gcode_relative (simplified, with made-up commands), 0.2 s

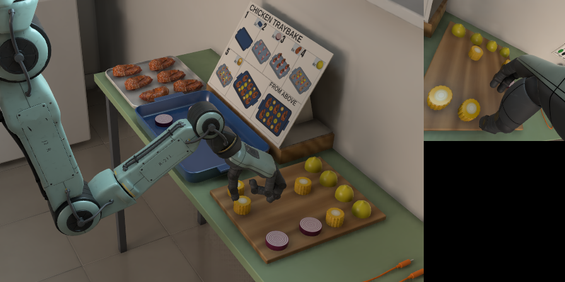R 578 41 937, -1 1 -100, 98 -22 -1, 65, tips 19 14 149, 31 98 150, 8 98 150, -13 49 80. Base. Camera 110 -1057 1900, 26 79 -56, 96 -29 2

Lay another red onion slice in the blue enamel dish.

G91 G1 X9.7 Y-44.6 Z-1.1 A0.0 B0.0 C0.0 S65.1
